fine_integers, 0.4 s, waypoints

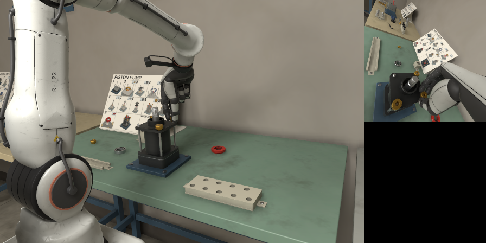R 588 64 173, 2 1 -100, 69 73 2, 14, tips 20 48 176, 34 81 177, 8 86 178, -14 61 79, -31 59 72. Base. Camera -225 -462 432, 82 49 -28, 50 -86 -5
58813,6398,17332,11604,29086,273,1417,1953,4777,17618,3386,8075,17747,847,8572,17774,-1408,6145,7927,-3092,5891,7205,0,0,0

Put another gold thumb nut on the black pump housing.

58767,6395,17171,14658,27599,269,9,2251,6576,17117,3233,7385,17509,811,7539,17360,-1430,6189,7885,-3034,5886,7213,-21,-11,1
